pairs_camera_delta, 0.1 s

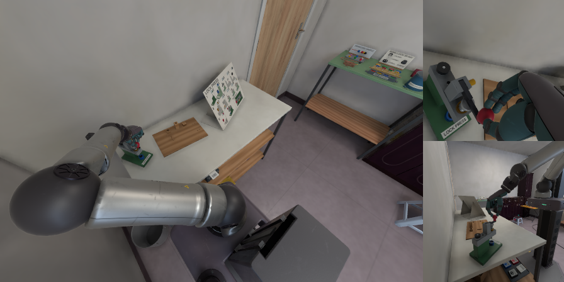R -383 7 770, -1 59 80, -14 -80 59, 14, tips 13 32 124, 24 61 125, 6 61 126, -10 40 66, -22 39 59. Base. Camera 805, 0 -60 -80

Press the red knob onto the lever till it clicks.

position x=+1 y=+13 z=+14 rotation rx=-0.5 ry=-0.2 rz=-0.5 grip=-12 thumb thumb_x=+2 thumb_y=+4 thumb_z=+0 index index_x=+0 index_y=-1 index_z=+0 middle middle_x=+0 middle_y=-3 middle_z=-1 ring ring_x=+0 ring_y=+0 ring_z=+0 little little_x=+0 little_y=+0 little_z=+0 | base forward=+0 left=+0 turn_left=+0.0
